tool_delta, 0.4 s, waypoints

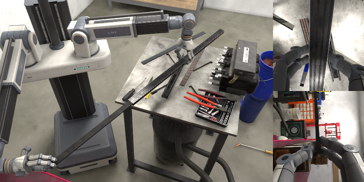R -348 882 441, 100 0 5, 0 -100 0, 0, tips 0 -9 145, 12 8 146, -12 8 146. L 255 891 1078, 1 100 -4, -73 3 68, 29, tips 0 23 145, 12 -22 146, -12 -23 147. Camera 1010, -1 73 69, 100 2 0

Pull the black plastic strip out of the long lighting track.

R502503502500500500506t500496500i500503500m500503500 L498500499500500500485t500476489i500521492m500522492
